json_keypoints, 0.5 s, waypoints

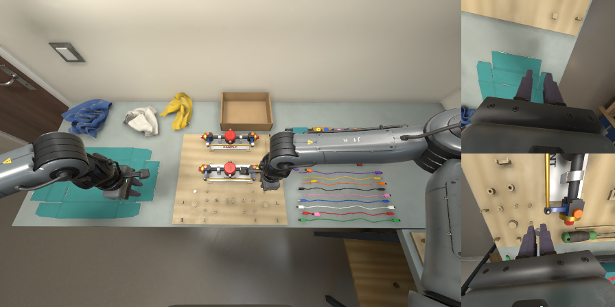R 389 -134 98, 0 0 -100, 99 11 0, 12. L 348 331 171, 0 0 -100, -100 1 0, 25. Base. Head 0 66. Camera 219 0 768, 41 0 -91, 0 -100 0
{"right": {"points": [388.4, -134.4, 217.8, 372.9, -136.0, 97.8, 404.4, -132.6, 97.8]}, "left": {"points": [347.9, 331.0, 291.4, 325.8, 331.3, 171.4, 370.7, 330.9, 171.5]}, "base": [0.0, 0.0, 0.000], "head": [-0.002, 1.152]}

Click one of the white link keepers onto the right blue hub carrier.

{"right": {"points": [409.7, -99.2, 230.1, 399.6, -99.6, 110.1, 419.8, -99.7, 110.1]}, "left": {"points": [347.9, 331.1, 291.5, 325.8, 331.3, 171.4, 370.7, 331.0, 171.6]}, "base": [0.0, -0.1, 0.000]}
